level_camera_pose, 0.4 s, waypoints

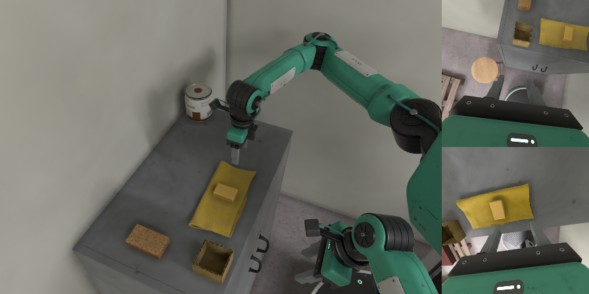R 61 735 693, -1 100 0, 39 1 92, 65. L 182 677 311, -41 90 17, 39 0 92, 50. Camera 1794, 0 72 70, 100 -1 0
R515684423499600500539501592065 L545669328459590517539500592050

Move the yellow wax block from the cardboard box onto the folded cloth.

R521676431500600500539500592065 L545669328459590517538500592050
